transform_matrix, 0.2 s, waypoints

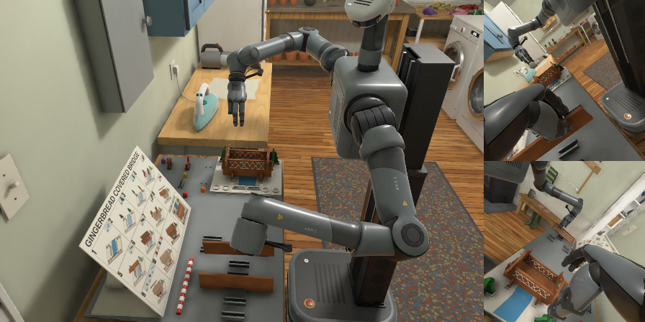R 470 -141 1011, 0 12 -99, 0 99 12, 75, tips 17 1 124, 28 92 125, 6 93 125, -13 40 67. L 369 376 886, -1 -18 -98, -1 98 -18, 1, tips 17 -37 123, 24 -55 125, 6 -55 125, -13 -41 59. Base. Camera 347 1065 1638, 8 -82 -56, -100 -9 -1
right matrix: -1.000 0.000 -0.001 0.470 -0.001 0.993 0.117 -0.141 0.001 0.117 -0.993 1.011; gripper: 0.075; thumb: 0.017 0.001 0.124; index: 0.028 0.092 0.125; middle: 0.006 0.093 0.125; ring: -0.013 0.040 0.067
left matrix: -1.000 -0.007 -0.014 0.369 -0.005 0.984 -0.181 0.376 0.015 -0.180 -0.983 0.886; gripper: 0.001; thumb: 0.017 -0.037 0.123; index: 0.024 -0.055 0.125; middle: 0.006 -0.055 0.125; ring: -0.013 -0.041 0.059
base: 0.000 0.000 0.000

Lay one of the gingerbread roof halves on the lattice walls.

right matrix: -1.000 -0.001 0.001 0.462 -0.001 0.982 0.190 -0.084 -0.001 0.190 -0.982 1.009; index: 0.027 0.092 0.125
left matrix: -1.000 -0.007 -0.015 0.366 0.000 0.912 -0.410 0.325 0.017 -0.410 -0.912 0.909; gripper: 0.000; thumb: 0.020 -0.058 0.115; index: 0.023 -0.043 0.120; middle: 0.006 -0.046 0.119; ring: -0.013 -0.042 0.057
